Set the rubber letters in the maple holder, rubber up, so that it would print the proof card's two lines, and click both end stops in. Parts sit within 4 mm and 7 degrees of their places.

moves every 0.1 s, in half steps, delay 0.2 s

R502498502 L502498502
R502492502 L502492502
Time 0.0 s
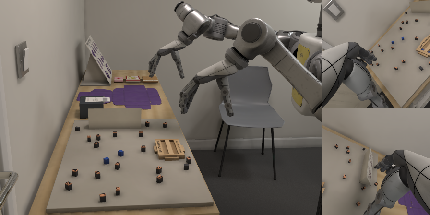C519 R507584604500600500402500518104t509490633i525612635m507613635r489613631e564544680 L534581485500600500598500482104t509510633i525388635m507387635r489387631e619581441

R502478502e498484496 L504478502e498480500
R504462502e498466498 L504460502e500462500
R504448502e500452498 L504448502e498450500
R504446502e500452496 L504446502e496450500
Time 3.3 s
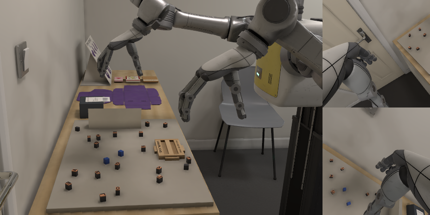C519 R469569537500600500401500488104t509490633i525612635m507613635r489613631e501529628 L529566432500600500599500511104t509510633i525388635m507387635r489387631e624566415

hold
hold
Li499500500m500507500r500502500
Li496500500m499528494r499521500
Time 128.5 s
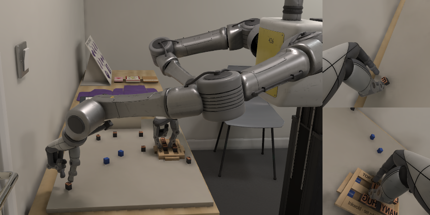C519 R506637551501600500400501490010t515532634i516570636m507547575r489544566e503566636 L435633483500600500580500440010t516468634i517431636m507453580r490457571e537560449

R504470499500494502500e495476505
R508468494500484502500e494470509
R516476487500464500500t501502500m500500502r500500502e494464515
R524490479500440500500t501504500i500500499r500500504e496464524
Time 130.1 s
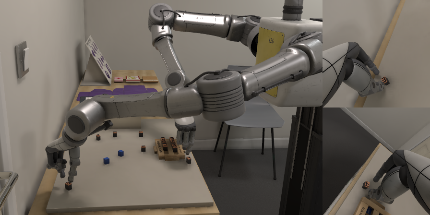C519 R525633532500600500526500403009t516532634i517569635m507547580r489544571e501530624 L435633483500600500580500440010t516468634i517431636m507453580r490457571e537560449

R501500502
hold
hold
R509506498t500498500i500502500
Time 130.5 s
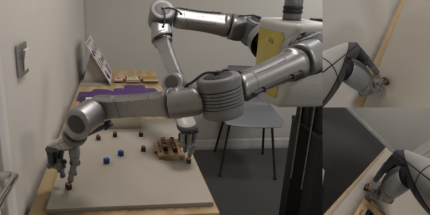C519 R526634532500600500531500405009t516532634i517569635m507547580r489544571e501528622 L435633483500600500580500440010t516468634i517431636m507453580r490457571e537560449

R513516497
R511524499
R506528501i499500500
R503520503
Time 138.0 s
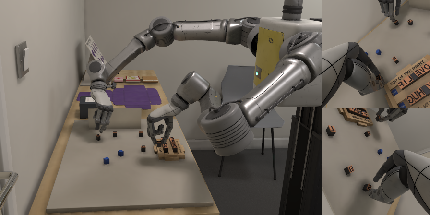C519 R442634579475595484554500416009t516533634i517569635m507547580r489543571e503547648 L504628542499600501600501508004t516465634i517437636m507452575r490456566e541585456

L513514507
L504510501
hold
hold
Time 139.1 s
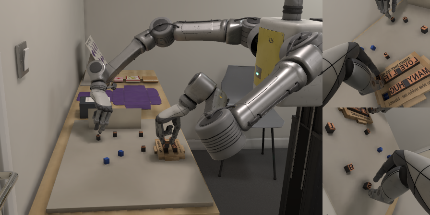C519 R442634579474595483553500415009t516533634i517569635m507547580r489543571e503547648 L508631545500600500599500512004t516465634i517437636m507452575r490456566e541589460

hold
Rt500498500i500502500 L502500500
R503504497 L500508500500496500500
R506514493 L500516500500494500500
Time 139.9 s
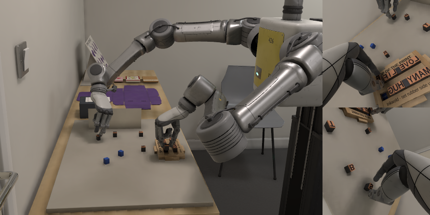C519 R442637577474595483554500416011t515531634i516570635m507547580r489543571e503550647 L507634545500600500599500514004t516465634i517437636m507452575r490456566e541591461

L503510503
L502508500
L502504500
hold
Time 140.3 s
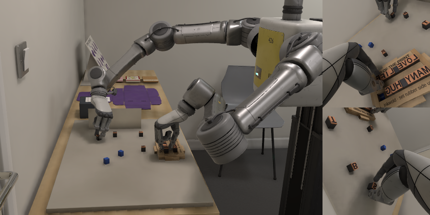C519 R442639577474595484553500415011t515531634i516570635m507547580r489543571e503551647 L507637546500600500599500514004t516465634i517437636m507452575r490456566e542592461

L502500500
hold
hold
Rt500502500i500497500 Lt501497499i500503499m500500499
Rt500504500i500495500 Lt500499500i500501500m500500499
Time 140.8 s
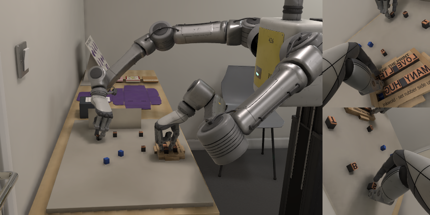C519 R442639577474595484553500415011t515531634i516570635m507547580r489543571e503551647 L507637546500600500599500514004t516465634i517437636m507452575r490456566e542592461

Lt500501500i500499500m500500501
Rt501503500i501495500 Lm500500501
Rt501503500i501495500 Lt500501500i500498500
Rt500499500i500499499 Li500498500
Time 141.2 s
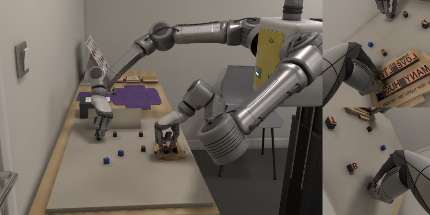C519 R442639577474595484553500415005t516535634i517566636m507547580r489543571e503551647 L507637546500600500599500514006t516467635i517436636m507452575r490456566e542592461

Rt500503499i500496498m500500498r500500498 Lt499504500i499494500
Ri500497499m500500497r500500497 Li499493500
Rt500505499m500500496r500500497 Li499493500
Rm500500497r500500497
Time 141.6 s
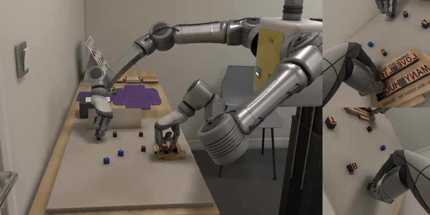C519 R442639577474595484553500415005t516535634i517564635m507547578r489543569e503551647 L507637546500600500599500514012t515470635i517432636m507452575r490456566e542592461

Ri500497499m500500497r500501498 L502492499
Rr500501498 L502480500
L498470500498504501500t500500499i500500501r500500501e486476497
L493466496498514500500t500498500i500501500m500500502r500501503
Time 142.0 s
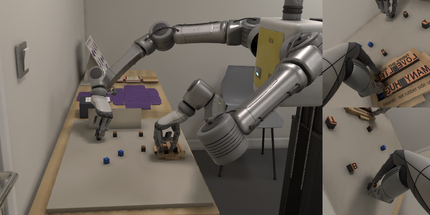C519 R442639577474595484553500415004t516535634i517564635m507547575r489544566e503551647 L507635546500600500599500514014t515471635i516429636m507452575r490456566e542592461

L482474491496532499500t500497500i500502500m500501503r500501504
L467486485494552500500i500502499m500501504
R504488499 L455496483491570502500m500500502r500500502
R504472499 L448498479491582502500i500501500m500500502e513420437
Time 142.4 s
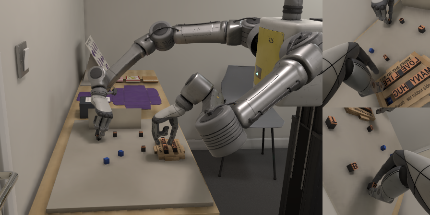C519 R442639577474595484553500415004t516535634i517564635m507547575r489544566e503551647 L502631544500600496599500487010t515468634i516430636m507453579r490457570e540583456

R518456494500492500500 L446498478493586504500i500501500e512414443
R543448486500482500500e498454500 L446496476494588507500e506412458
R573456473500468500500 L446498476494588507500
R598474461500456500500 L446498476496588507500
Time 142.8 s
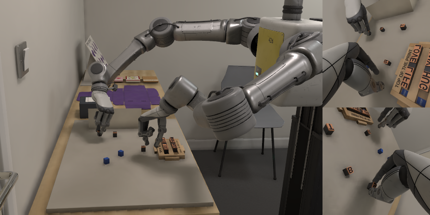C519 R446632576475595482558500418004t516535634i517564635m507547575r489544566e503543649 L492631540494599491579499438010t515468635i517431636m507453580r490456571e542566445

R603492458500454500500 L450498477498580508500
R589498464500460498500 L457496481498564508500
R575500471500466498500 L465496485499552506500
R569500472500470498500 L468496486499548506500e460402552
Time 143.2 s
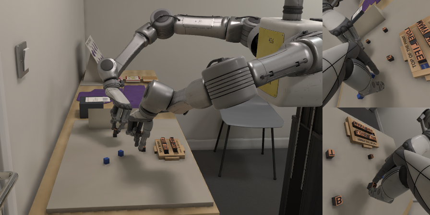C519 R467629567481595475580501441004t516535634i517564635m507547575r489544566e503537648 L480631535484599494530500405009t515468634i517431636m507453580r490456571e539547445

R568500474500472498500 L467496484499544506500e468438546
R564498475500472498500 L472496487499542506500e485506519
R562498476500472498500 L478498490501544504500e496564499
R563498472500472500500 L478498490501546504500e501586496
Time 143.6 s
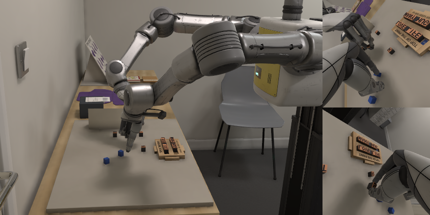C519 R479629562486595473590500456004t516535634i517564635m507547575r489544566e502535644 L474631533479598499503500400009t515468634i517431636m507453580r490456571e533536452

R583500465500464500500 L465500483500560506500
R604496456500454500500 L452500478500576508500
R617498453500448498500 L450504477504582507500
R612498454500450498500 L452508478504578507500
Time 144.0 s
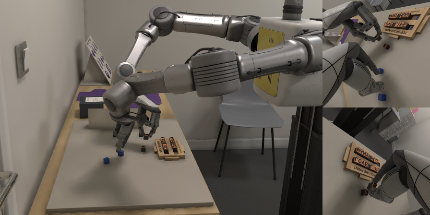C519 R498629554494595470599501485004t516535634i517564635m507547575r489544566e501533637 L465631529476596512455500411009t515468634i517431636m507453580r490456571e532552454

R590502463500460498500 L463512483505560505500
R564504473500472500500e498502448 L476514490501540504500
R536508488498484500500e499506469 L489510495498520501500
R515510498e499512485 Le486498530
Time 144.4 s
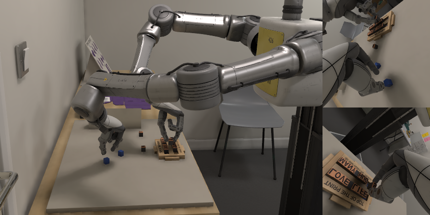C519 R514630547502595470600501509004t516535634i517564635m507547575r489544566e501532625 L458633526480595524427502432009t515468634i517431636m507453580r490456571e525560469

Re499516498 L502498500498502501500
R500502502
hold
hold
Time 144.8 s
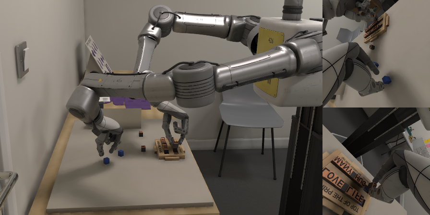C519 R516631547503595469599500512004t516535634i517564635m507547575r489544566e501533624 L458633526480595524424500435009t515468634i517431636m507453580r490456571e523560471

hold
hold
L503498503
R501498502
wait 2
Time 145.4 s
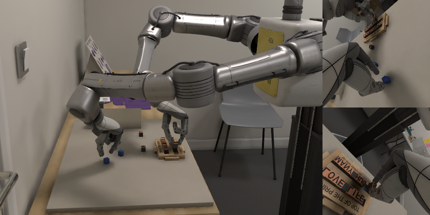C519 R516631547503595469599500512004t516535634i517564635m507547575r489544566e501534624 L458633526480595524424500435009t515468634i517431636m507453580r490456571e523560471

R501500502
hold
R503502503 L503500503t500501500i500498500
R505510503500498500500 L503508503
R505516503 L501518504t500501500
R503514503 L501526502
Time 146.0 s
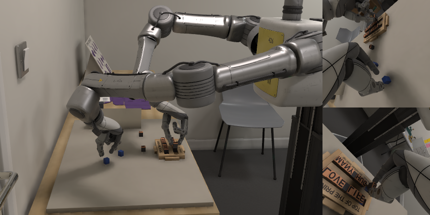C519 R516632547504595469599500512004t516535634i517564635m507547575r489544566e501534624 L458634526480595524424500435011t515469634i517430636m507453580r490456571e523560471

R501512504 L503524503
R501512504 L504512501
R503512503
R503508503
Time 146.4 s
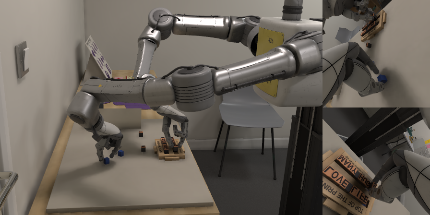C519 R516635547504595469599500513004t516535634i517564635m507547575r489544566e500537624 L458639527480595524424500435011t515469635i517430636m507453580r490456571e523563473

R501506502
R501504502
hold
hold
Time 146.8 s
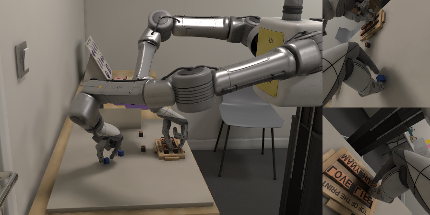C519 R516637548504595469599500513004t516535634i517564635m507547575r489544566e500538624 L458639527480595524424500435011t515469635i517430636m507453580r490456571e523563473

Rm500500499 Lt500499500i499501500
Rt500502500i500499500 Lt501495500i500504500
Rt500499500i500501500m500500501 Lt501494500i500505500
Rm500500501 Lt501494500i501506500
Lt501495500i501506500
R502500500t500499500i500502500 Lt500498499i500503499
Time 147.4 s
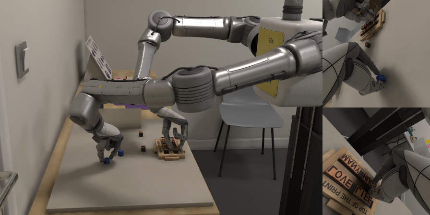C519 R516637548504595469599500513006t516534634i517564635m507548575r489544566e500538624 L458639527480595524424500435005t516464635i517433636m507453580r490456571e523563473

Ri500503500 Lt500496498i500505498m500500497r500500498
Rt500499500 Lt500495498r500500497
Ri499503501 Lt501493499i501506499m500500496r500500497
R502490500t500498500i499503501 L504488501m500500497r500500497
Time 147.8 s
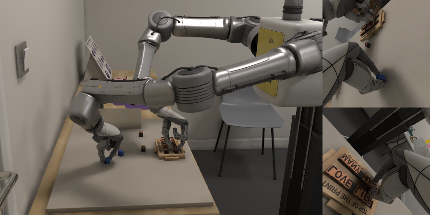C519 R516637548504595469599500513007t516533634i517565635m507548575r489544566e500538624 L458639527480595524424500435003t516464634i517435635m507453578r490456569e523563473

R501474502 L504474501500502500500
R499444512502502500500t500499500i500502500m500500501r500500501 L519456505500506500500m500500498r500499498
R499416531504508501500t500501500m500500502r500499503 L542446513500512500500e507468473
R494400558508518500500m500500502r500499504 L571452520500520500500e516470459
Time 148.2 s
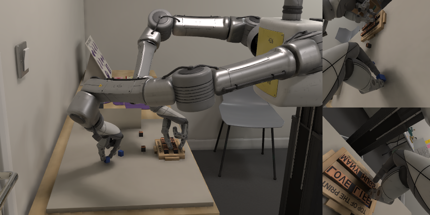C519 R516634548504595469599500512010t515532634i516568636m507548575r489544566e501534625 L458636527480595524423500436003t516463635i517435636m507453575r490456566e524561471

R490398590513530499500m500500502r500500504 L599472527500528500500e521480456
R484418615515536499500m500500502 L616492531500532500500e520490460
R481446625515538498500r500500501 L622498532500534498500
R479472627516540496500m500500502e541460601 L624498531500536498500
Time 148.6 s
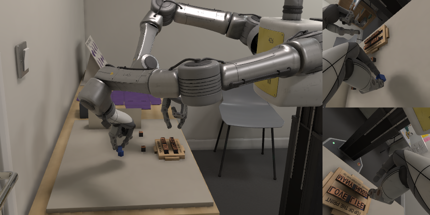C519 R514614562499597475600501497009t516533634i517569635m507548578r489544570e506516643 L474628531483595526415499448003t516463635i517435636m507453574r490455565e528555460

R479488627516542494500e543480601 L622500530500536498500
R479496627516540494500e544502604 L620500530500534498500
R479500627516540494500e548522607 L618500531501532496500
R480500623516540494500e550524597 L599500527500528498500
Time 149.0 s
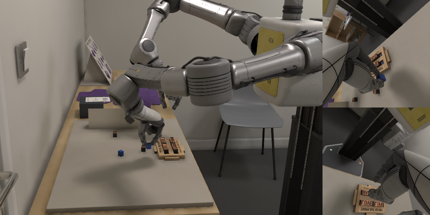C519 R508609591496599487594500465009t516533634i517569636m507548580r489544571e515511666 L501628538490595530404499473003t516463635i517435636m507453574r490455565e532554455

R481502619516538492500e551526587 L572506518500522498500
R484500597514532493500 L541510510500512498500
R487500567510522494500 L517512504
R493500535505512497500 L506510500
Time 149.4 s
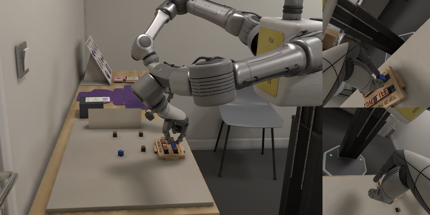C519 R504609615499600498581500442009t516533634i517569636m507548580r489544571e526515685 L517629542496595531401499488003t516463635i517435636m507453574r490455565e532555455

hold
R502498500
hold
hold
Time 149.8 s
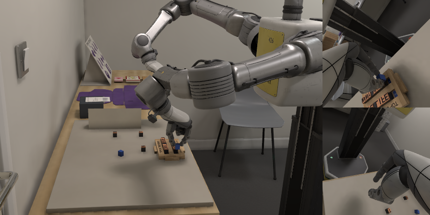C519 R503610620500600500578500438009t516533634i517569636m507548580r489544571e528515688 L517631542496595531401500488003t516463635i517435636m507453574r490455565e532556455

hold
L500498498
R503498497 L501500496
hold
R503498497
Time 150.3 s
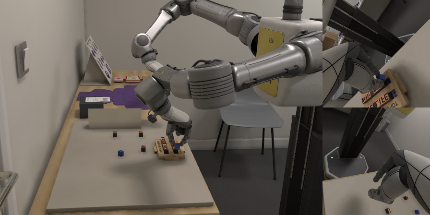C519 R503609620500600500578500438009t516533634i517569636m507548580r489544571e528515687 L517631542496595531401500488003t516463635i517435636m507453574r490455565e532556455

hold
hold
L499504498500502500500
L495510495
L497514495500502500500
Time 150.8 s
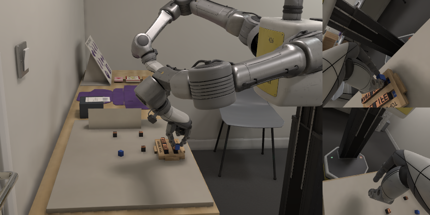C519 R503609620500600500578500438009t516533634i517569636m507548580r489544571e528515687 L517631542496595531401500489003t516463635i517435636m507453574r490455565e532556455

L499514498
L502508500
L503504505
L503504505
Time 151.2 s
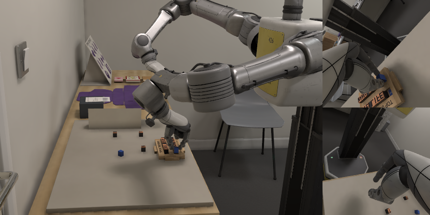C519 R503609620500600500578500438009t516533634i517569636m507548580r489544571e528515687 L516634542497595531401500489003t516463635i517435636m507453574r490455565e532558455

L502508500
L502508499
L502508499
hold
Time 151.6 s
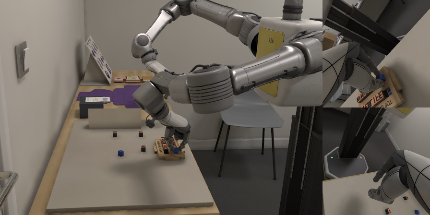C519 R503609620500600500578500438009t516533634i517569636m507548580r489544571e528515687 L516636542497595531401500489003t516463635i517435636m507453574r490455565e532559456

L500502498
hold
R502498499
Lt501495499i501505499
